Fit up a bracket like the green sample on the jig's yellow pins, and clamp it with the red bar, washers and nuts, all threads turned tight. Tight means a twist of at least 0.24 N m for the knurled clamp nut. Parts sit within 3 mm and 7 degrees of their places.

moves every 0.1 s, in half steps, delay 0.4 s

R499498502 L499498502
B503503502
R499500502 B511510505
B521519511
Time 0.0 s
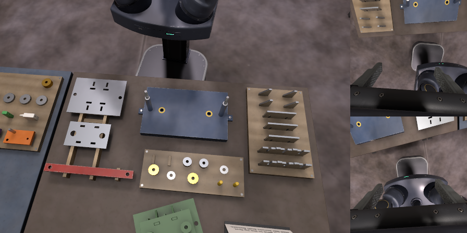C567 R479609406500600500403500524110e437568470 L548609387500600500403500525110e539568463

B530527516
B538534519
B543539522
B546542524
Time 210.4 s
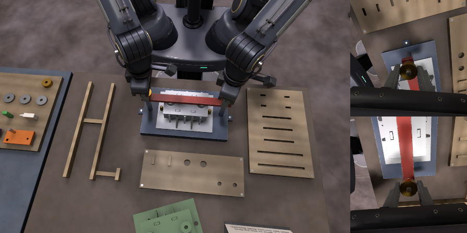C567 R476670342500600500482500402034e444574403 L540671335500600500449500414035e591578384

R500498506502610501500 L501498503500610500500
R500498506502606501500 L501498503500608500500
R502498507502606501500 L501498503500608500500e520516485
R502498507500608500500 L501498503500608500500
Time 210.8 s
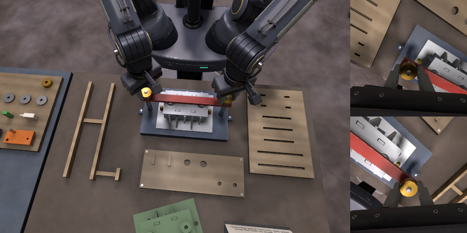C567 R476670341500600500416500446034e447573404 L540671335500600500403500478035e594580382

R502498507500610500500 L501498503500610500500
R502498507503608499500 L501498503500608500500e520520483
R504498508503610499500 L501498503500610500500
R504498506500608500500 L501498503500608500500
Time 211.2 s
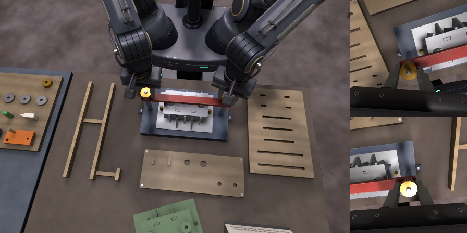C567 R475670341500600500403500524034e450572404 L540671335500600500417500555035e597582380

R504498506500610500500e527494502 L501498503500610500500
R504498506501608498500 L501498503500608500500e523528476
R504498506501610498500 L501498503500610500500
R505498504500608500500 L501498503502608501500
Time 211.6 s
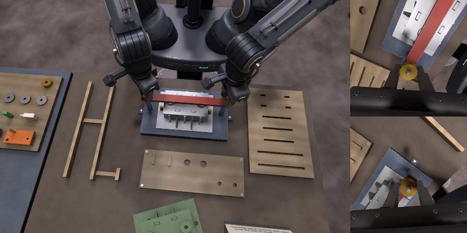C567 R475670341500600500449500586034e453571405 L540671335500600500482500598035e601586377

R505498504500608500500 L501498503502608501500
R505498504500608500500 L501498503500608500500e521538473
R506498502500602500500 L501498503500602500500
R504498501500564500500 L501498503500564500500
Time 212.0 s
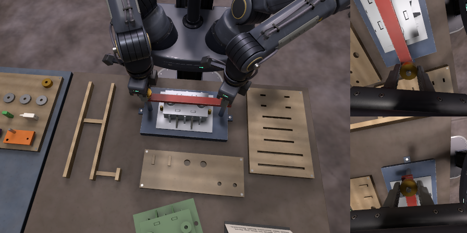C567 R475670342500600500528500596034e458570406 L540671335500600500559500581035e606591373

R504498501
L501498503500504500500
hold
hold
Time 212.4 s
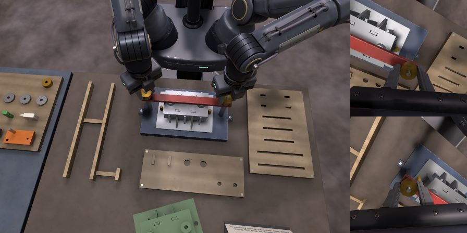C567 R475670342499600501585500552034e463570407 L540671335500600500598500520035e610599368

R504498501498500499511 L501498503500500500511
hold
hold
hold
R502498501500498500500
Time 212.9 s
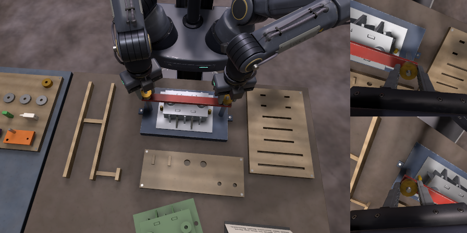C567 R475670342499600501588500548034e464570407 L540671335500600500599500516035e611599367

hold
R499500502500492500500 L499498502500492500500
R499500504500456500500 L499498502500454500500
R499498504500414500500 L499498502500414500500
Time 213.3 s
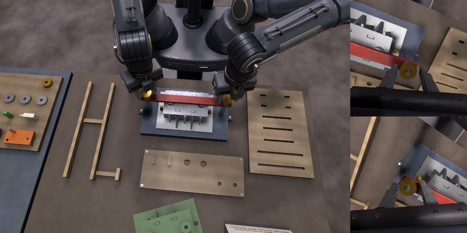C567 R476670342500600500588500548045e464570407 L540671335500600500599500516046e611599367

R499498502501396498500 L497498501500398500500e481470519
R499498502500392500500 L497498501500394500500
R499498502500390500500 L499498502500390500500
R499498502500390500500 L499498502500388500500e481474519
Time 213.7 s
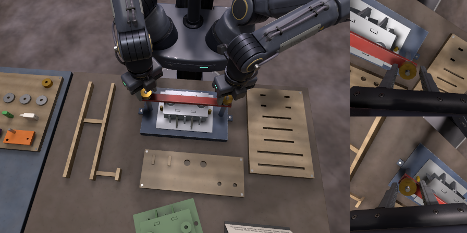C567 R476670342499600500575500567045e463570407 L540671335500600500593500538046e610598368

R499498502500390500500 L499498502500390500500
R499500502500390500500 L499498502500390500500
R499500502501390498500 L499498502500390500500
R499500502501392498500 L501500503500392500500e484484511
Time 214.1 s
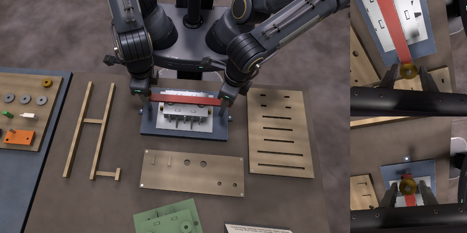C567 R476670342500600501504499600045e458570406 L540671335500600500538500592046e605591373

R499498502500392500500 L501498503500392500500
R501498503500392500500 L499498502500392500500
R501498503500394500500 L499498502500394500500
R499498502500392500500 L499500502500392500500
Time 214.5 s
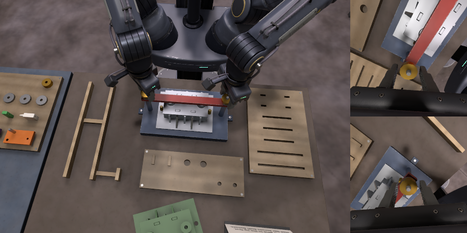C567 R476670342500600501431500572045e453571405 L540671335500600500459500591046e601586377

R499500502500392500500 L499498502500394500500e487492506
R499500502500392500500 L499498502500394500500
R499498502500392500500 L501498503500392500500
R499498502500392500500 L499498502500390500500
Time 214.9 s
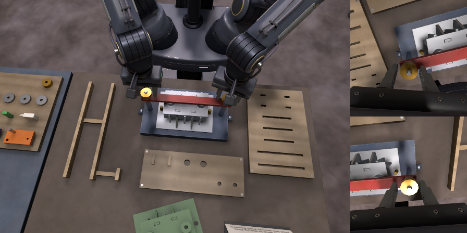C567 R476670342500600501400500500045e450572404 L540671335500600500406500534046e597582380

R499498502500392500500 L499498502500392500500
R499500502500392500500 L499500502500392500500
R501500503501392498500 L501500503500392500500
R501500503500390500500 L501498503500390500500e492496506
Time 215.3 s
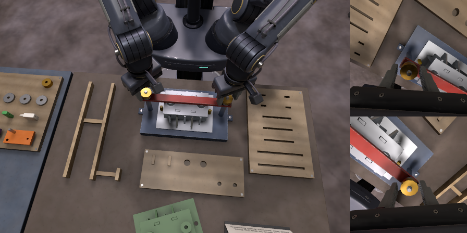C567 R476670342500600501431500428045e447573403 L540671335500600500410500456046e594580382

R499498502498392499500 L499498502500392500500
R499498502500390500500 L499498502500390500500
R499498502500392500500 L499498502500392500500
R501500503500400500500 L499498502500400500500
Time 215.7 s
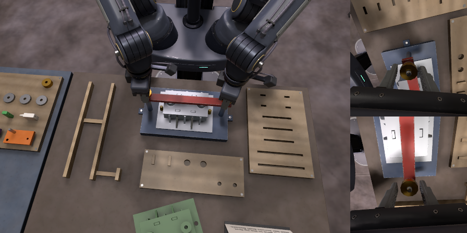C567 R476670342500600501514501401045e443574402 L540671335500600500479500402046e590577384

R501500503500436500500 L501500503498436499500
L501500503
L501498503500496500500
R499498502500500500460 L499498502500500500460
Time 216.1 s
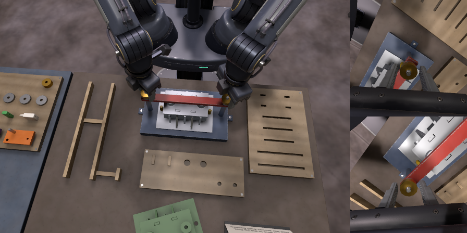C567 R476670342500600501575501434045e441575402 L540671335500600501548501412046e588576386

R499498502500500500460 L499500502500500500460
R499498502498500499460 L499500502500500500460
hold
R499498502500500500460 L501498503500500500464
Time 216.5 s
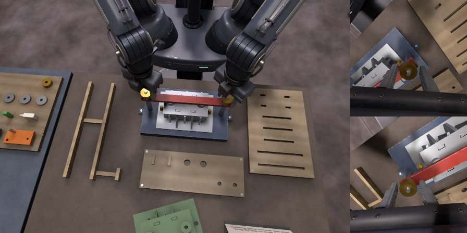C567 R476670342499600501586501449045e440576401 L540671335500600500563500423046e587576387

R501498503500500500490
R501498503500508500490 L501498503500508500500
R501498503500546500490 L501498503500546500500
R501498503500584500500 L499498502500586500500
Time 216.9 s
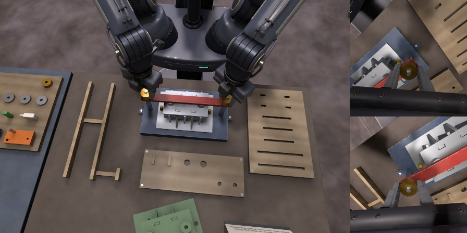C567 R476670342500600500586500449034e440576402 L540671335500600500563500423035e587576386

R499500502500604500500 L499498502500604500500e514508488
R499500502500608500500 L499498502500608500500
R499500502500610500500 L501498503500610500500
R499500504500608500500 L501498503500608500500
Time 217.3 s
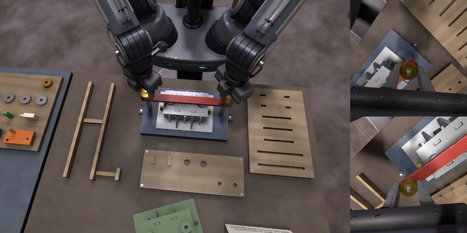C567 R476670342500600500572500431034e441575402 L540671335500600500544500410035e588576386

R499500504500610500500e520494504 L501498503500608500500
R499500504500608500500 L501498503500608500500
R499500504500610500500 L501498503500610500500e517512487
R500500506500608500500 L501498503500608500500
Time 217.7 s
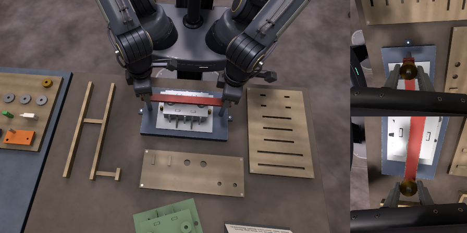C567 R476670342500600500501500400034e443574402 L540671335500600500466500406035e590577384

R500500506500608500500 L501498503500608500500
R500500506500610500500 L501498503500610500500
R500500506502610501500 L501498503500610500500e518516485
R502500507502608501500 L501498503500608500500
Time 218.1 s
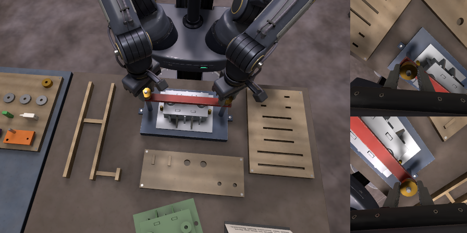C567 R476670341500600500422500437034e447573404 L540671335500600500405500468035e594580382

R502500507502608501500 L501498503500608500500
R502500507503608499500 L501498503500608500500
R502500507501608498500 L501498503500608500500e521520482
R504500508500608500500 L501498503500608500500
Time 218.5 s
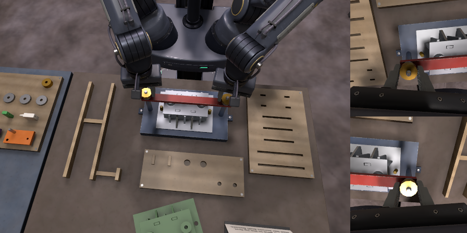C567 R475671341500600500401500514034e450572405 L540671335500600500412500547035e598583380

R504500506500610500500 L501498503500610500500
R504500506501610498500 L501498503500610500500
R504500506501608498500 L501498503500608500500e522530478
R504500506501608498500 L501498503500608500500
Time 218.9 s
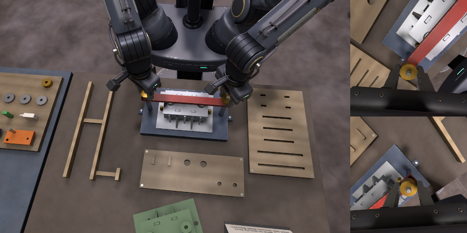C567 R475671341500600500433500574034e453571405 L540671335500600500462500593035e600585378

R505500504501606498500 L501498503500608500500
R505500504500608500500 L501498503500608500500
R505500504500610500500 L501498503500610500500e522538471
R503500503500602500500 L501498503500602500500
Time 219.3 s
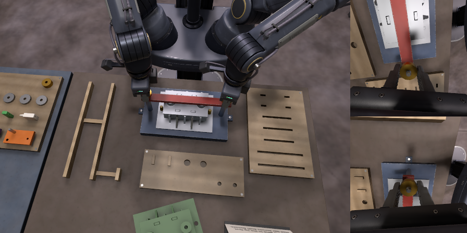C567 R475671342499600500508500600034e456571406 L540671335500600500541500591035e605590374

R504498501500564500500 L501498503500564500500
R504498501500524500500 L501498503500524500500
hold
hold
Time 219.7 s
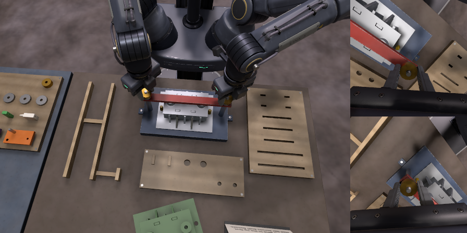C567 R475671342500600500577500564034e461570407 L540671335500600500594500534035e609597369

R504498501500498500511 L501498503500498500511
hold
hold
hold
hold
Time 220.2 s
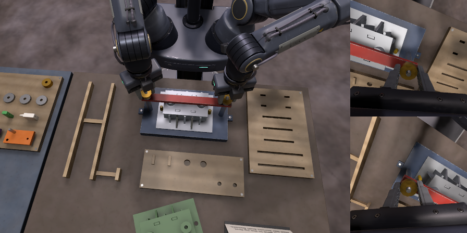C567 R475671342499600501588500548034e463570407 L540671335500600500599500515035e611599367

hold
R499500502500492500500 L499498502500494500500
R499500502500454500500 L499498502500456500500
R499500502500414500500 L499500502500414500500
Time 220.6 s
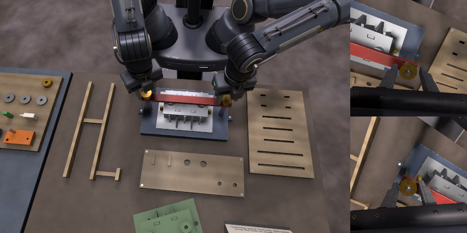C567 R476671342500600500588500548045e463570407 L540671335500600500599500516046e611599367

R497498503501396498500 L497498501500394500500e481470519
R499498504501390498500 L497498501500390500500
R499498502498394499500 L499498502500394500500
R499498502498390499500 L499498502500392500500
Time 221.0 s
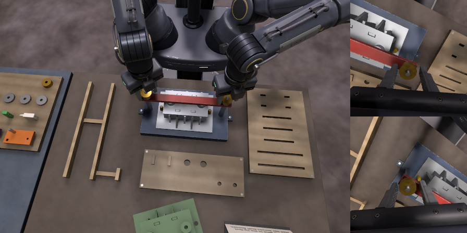C567 R476671342499600501580500560045e463570406 L541671335500600500596500529046e610598368

R499498502500392500500 L499498502500394500500e482478515
R499500502500394500500 L499498502500392500500
R502500501500392500500 L501498503500390500500
R499498502500392500500 L499498502500392500500
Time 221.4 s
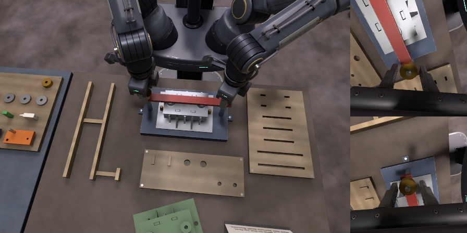C567 R476671342500600500514500599045e457571406 L540671335500600500546500589046e605591373

R499498502500390500500 L499498502500390500500e484486511
R499500502500390500500 L499500502500390500500
R501500503500390500500 L499500502500392500500
R499498502500390500500 L499498502500392500500
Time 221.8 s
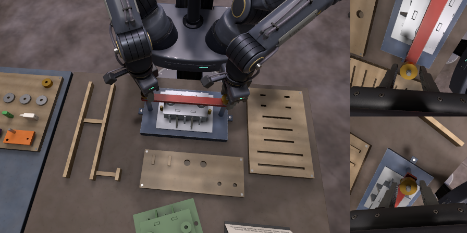C567 R476671342500600500431500573045e452571405 L540671335500600500460500592046e600585378

R499498502500390500500 L499498502500390500500
R499498502500392500500 L501498503500392500500
R499498502500392500500 L501498503500392500500e489492507
R501498503500392500500 L499498502500392500500
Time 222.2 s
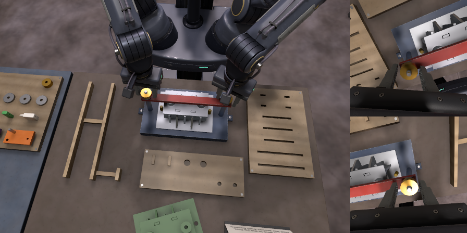C567 R476671342500600500401500511045e450572404 L540671335500600500410500544046e597582380

R501500503500390500500 L499498502500390500500
R499500502500392500500 L499498502500390500500
R499500502500392500500 L499500502500392500500
R499498502500392500500 L499500502500394500500
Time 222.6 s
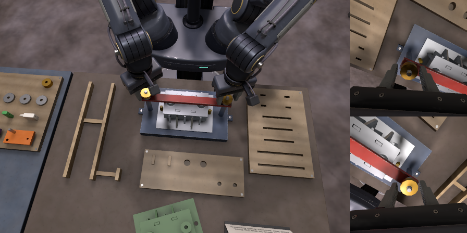C567 R476671342500600500423500436045e446573403 L540671335500600500406500466046e594580382

R499498502500390500500 L499498502500390500500
R499498502498392499500 L501498503500390500500e492496504
R501500503500392500500 L501498503500392500500
R501500503500400500500e495504496 L501500503500400500500
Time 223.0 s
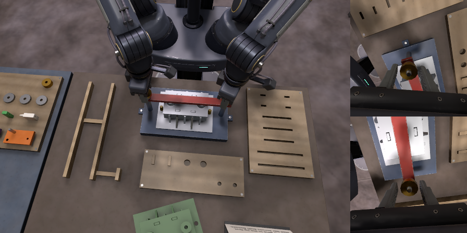C567 R476671342500600501494501400045e444574402 L540671335500600500460500408046e591578384

R500498500500438500500 L499498502498438499500
R499498502500476500500 L499498502498476499500
hold
R499500502500500500460 L499500502500500500460
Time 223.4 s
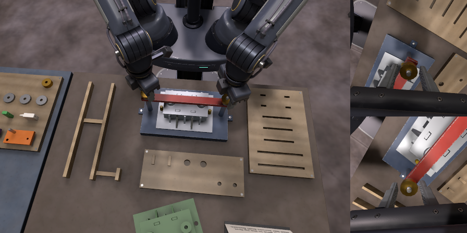C567 R476671342500600501568501427045e441575402 L540671335500600501539501408046e588576385

R499498502500500500460 L499500502500502500460
R501498503500500500460 L501498503500502500460
L501498503500500500463
R501498503498502499465
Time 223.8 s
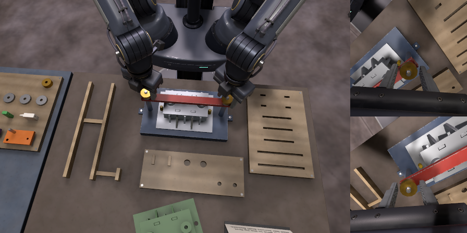C567 R476671342500600501586501449045e441576401 L540671335500600500564500423046e587576386

hold
R501498503500508500500 L501498503500508500500
R501500503500544500500 L501498503500546500500
R501500503500584500500 L501498503500586500500
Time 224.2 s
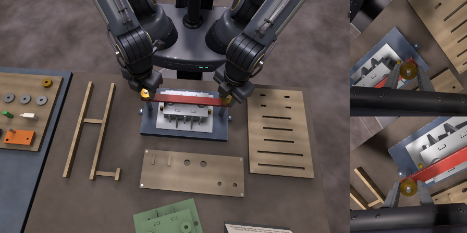C567 R476671342499600501586501449034e441576401 L540671335500600500563500422035e587576386

R501500503500604500500 L501498503500602500500
R499500502500608500500 L501498503500608500500
R499500502500608500500 L501498503500608500500e515510486
R499500504500608500500 L501498503500606500500
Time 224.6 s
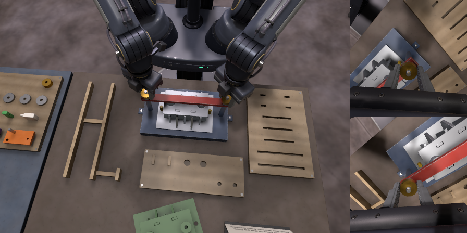C567 R476671342500600500578501437034e441575402 L540671335500600500551500414035e588576386

R499500504500610500500 L501498503500610500500
R499500504500608500500 L501498503500608500500
R501500504500608500500 L501498503500608500500
R501500504500610500500 L501498503500610500500
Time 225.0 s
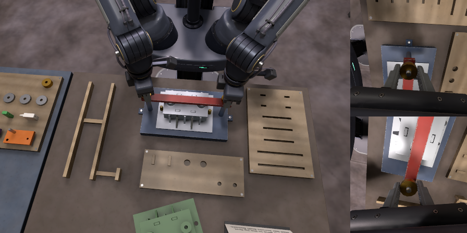C567 R476671342500600501511501401034e444574402 L540671335500600500477500403035e590577384

R500500506500610500500 L501498503500610500500e520514485
R500500506500608500500 L501498503500608500500
R500500506502610501500 L501498503500610500500
R502500507502610501500 L501498503500610500500
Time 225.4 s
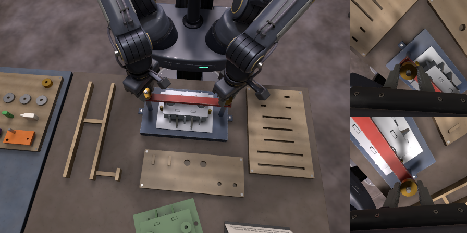C567 R476671341500600500436500423034e446573403 L540671335500600500414500449035e593579383

R502500507502608501500 L501498503500608500500
R502500507502608501500 L501498503500608500500e520520483
R502500507502610501500 L501498503500610500500
R504500508500608500500 L501498503500608500500
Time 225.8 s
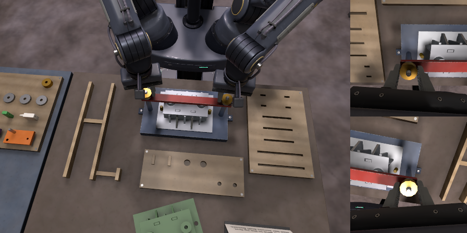C567 R475671341500600500400500494034e449572404 L540671335500600500404500528035e596582380

R504500506500608500500 L501498503500608500500
R504500506501610498500 L501498503500612500500e524526478
R504500506501610498500e529496501 L501498503500610500500
R504500506501610498500 L501498503500610500500
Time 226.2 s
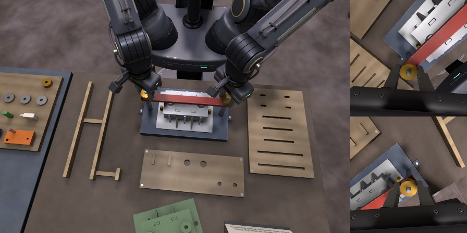C567 R475671341500600500433500574034e453571405 L540671335500600500462500592035e601586377

R505500504500610500500 L501498503500610500500
R505500504500608500500 L501498503500608500500e520534477
R505500504501610498500 L501498503500610500500
R503500503501600498500 L501498503500600500500
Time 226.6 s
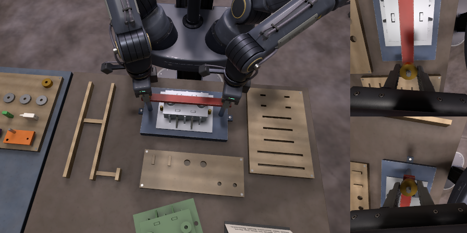C567 R475671342500600500497500600034e457571406 L540671335500600500531500595035e605590373

R504500501500562500500 L501498503500564500500
R504498501500524500500
hold
hold
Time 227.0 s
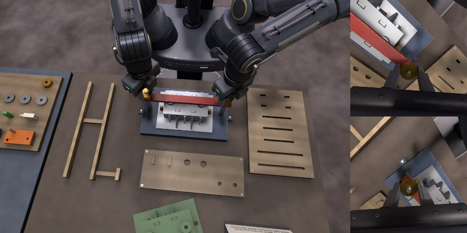C567 R475671342500600500571500571034e462570407 L540671335500600500590500543035e609597369

R504498501500498500511 L501498503500500500511
hold
hold
hold
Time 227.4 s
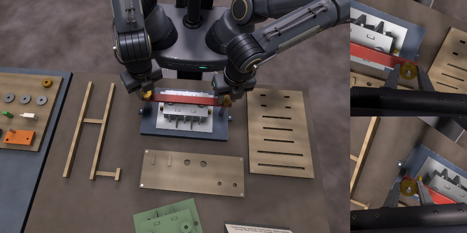C567 R475671342500600500588500548034e464570407 L540671335500600500599500516035e610599367

hold
hold
R499500502500492500500 L497498501500492500500
R499500502500454500500 L499498502500454500500e494490504
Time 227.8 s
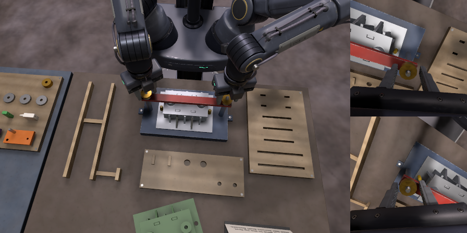C567 R476671342500600500588500548045e465570407 L540671335500600500599500515046e610599368

R499500504500414500500 L499498502500414500500
R497498503501396498500 L499500502500394500500
R497498501501392498500 L499498502500392500500
R499498502498390499500 L499498502500390500500e481472519
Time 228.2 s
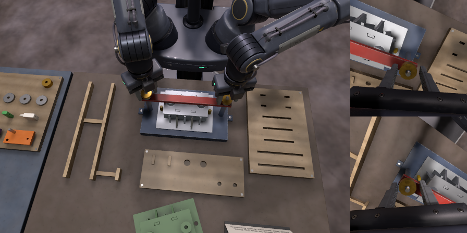C567 R476671342499600501585500553045e464570407 L540671335500600500598500521046e610599368

R501498503498390499500 L499498502500392500500
R499498502500390500500 L499500502500392500500
R499500502500392500500 L499498502500392500500
R499500502500392500500 L499498502500392500500e482482515
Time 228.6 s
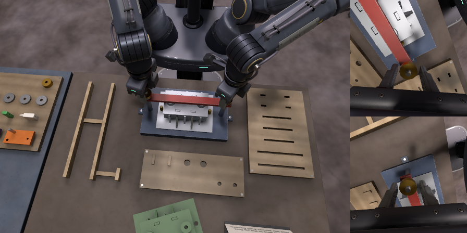C567 R476671342500600501524499597045e459570406 L540671335500600500556500583046e606592372

R499498502500392500500 L499498502500392500500
R500498500500392500500 L501498503500390500500
R499498502500392500500 L499498502500390500500
R499500502500392500500 L499500502500392500500
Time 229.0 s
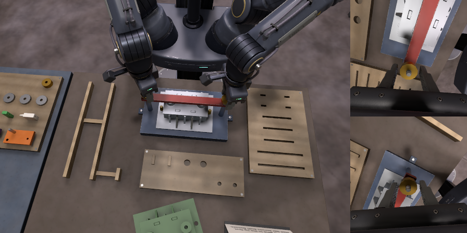C567 R476671342500600500447500585045e454571405 L540671335500600500479500598046e602587376

R499500502500390500500 L499498502500390500500e487490506
R499498502500390500500 L501498503500390500500
R501498503500392500500 L501498503500392500500
R499498502500392500500 L499500502500392500500
